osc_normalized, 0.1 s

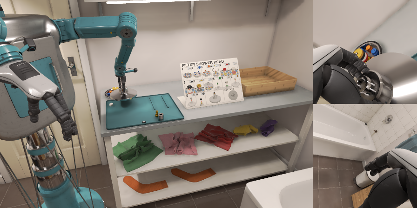R 524 -216 1229, 0 0 -100, 100 0 0, 96, tips 15 -12 123, 21 106 124, 4 106 125. L 97 559 927, 0 0 -100, 76 -65 0, 51, tips 15 -12 124, 24 -78 125, 6 -77 125. Base. Camera 898 -427 1465, -43 77 -47, 88 48 -3

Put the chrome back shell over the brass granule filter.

[0.000, 0.000, 0.000, 0.000, 0.000, 0.000, -1.00, 0.000, 0.000, 0.000, 0.000, 0.000, 0.000, 0.000, 0.000, 0.000, -0.014, 0.006, -0.003, -0.001, -0.004, 0.016, 0.26, 0.000, 0.000, 0.000, 0.000, 0.000, 0.000, 0.000, 0.000, 0.000, 0.000, 0.000, 0.000]
